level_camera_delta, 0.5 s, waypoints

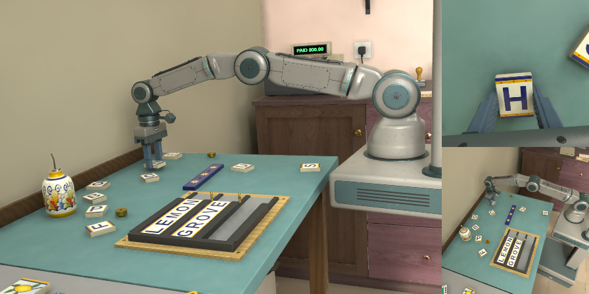R -242 374 1491, 0 100 0, -48 0 -88, 41. Base. Camera 398, -2 22 97, 100 8 0

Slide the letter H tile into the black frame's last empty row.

R549455433500498500490 B500500500
